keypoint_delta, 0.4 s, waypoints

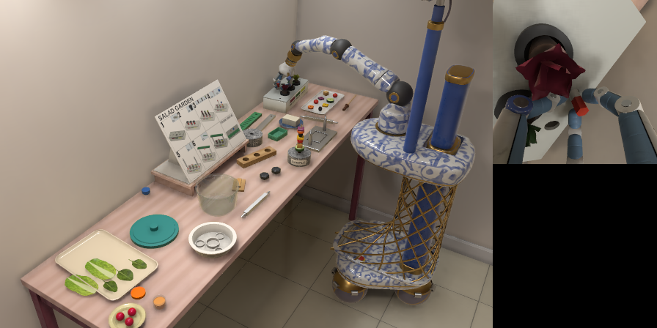R 178 1120 2497, -34 92 19, -82 -39 42, 22, tips 0 -19 146, 16 10 146, -17 10 147. Base. Camera 2074, 0 55 84, 100 0 0

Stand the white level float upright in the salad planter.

R501498499493497504507504496t500504499i495497498m506496497 B500500500
